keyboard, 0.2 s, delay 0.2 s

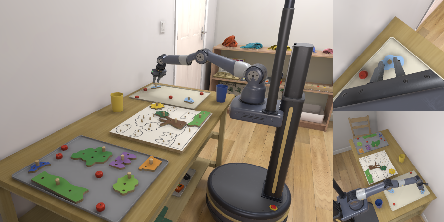R -82 567 1962, -26 88 41, 84 0 54, 29. Base. Camera 1449, 0 39 92, 100 -1 0

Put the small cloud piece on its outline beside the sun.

> f11 w1 e1
